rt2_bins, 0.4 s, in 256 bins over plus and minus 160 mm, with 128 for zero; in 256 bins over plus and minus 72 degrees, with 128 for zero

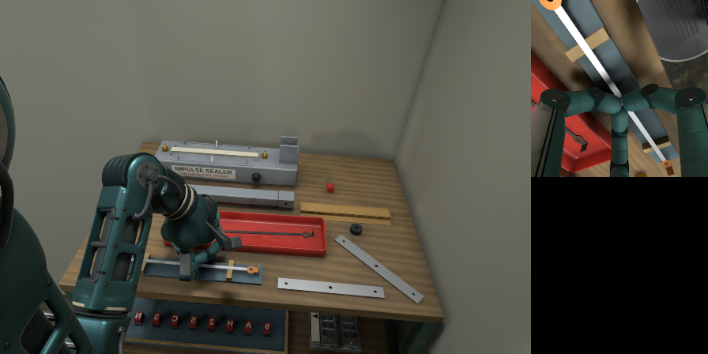R 342 -97 12, 0 1 -100, -43 90 0, 2, tips 0 -7 136, 11 6 136, -7 4 136. Base. Camera -88 -204 574, 78 -3 -63, 0 -100 4

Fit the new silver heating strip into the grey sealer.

0 130 128 142 128 128 128 255 128 128 128 128 128 128 128 128 128 128 128 128
